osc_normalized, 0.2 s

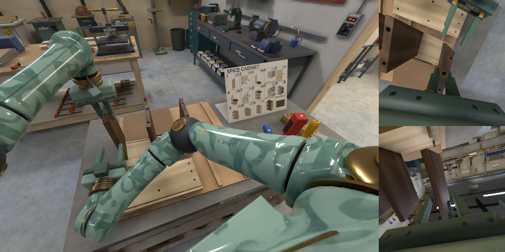R 495 42 1048, 96 -28 -2, 28 96 0, 50. L 580 15 1119, -3 0 -100, 11 99 0, 16. Base. Head -30 45. Camera 113 -41 1452, 61 -35 -71, -50 -87 0

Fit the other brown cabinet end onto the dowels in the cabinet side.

[-0.010, 0.006, 0.000, 0.000, 0.000, 0.000, 0.08, -0.005, -0.009, -0.002, 0.001, 0.002, 0.441, 1.00, 0.000, 0.000, 0.000, 0.000, 0.000]
